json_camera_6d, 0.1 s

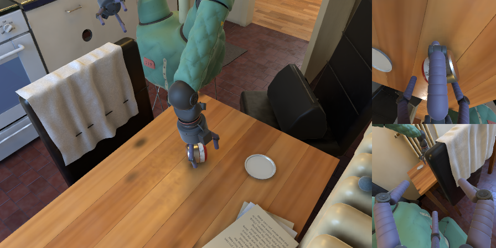R -261 -393 1152, 41 80 -44, -89 25 -37, 102. L 46 88 932, 22 66 72, -96 28 3, 91. Camera 757, -1 -71 -71
{"right": {"position": [-0.261, -0.393, 1.152], "rotation": [0.183, -0.545, -0.818, -0.894, 0.254, -0.370], "gripper": 0.102}, "left": {"position": [0.046, 0.088, 0.932], "rotation": [0.183, 0.694, -0.697, -0.958, 0.284, 0.031], "gripper": 0.091}}

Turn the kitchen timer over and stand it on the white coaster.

{"right": {"position": [-0.261, -0.393, 1.152], "rotation": [0.183, -0.545, -0.818, -0.894, 0.253, -0.369], "gripper": 0.102}, "left": {"position": [0.046, 0.091, 0.935], "rotation": [0.182, 0.695, -0.696, -0.983, 0.150, -0.108], "gripper": 0.091}}
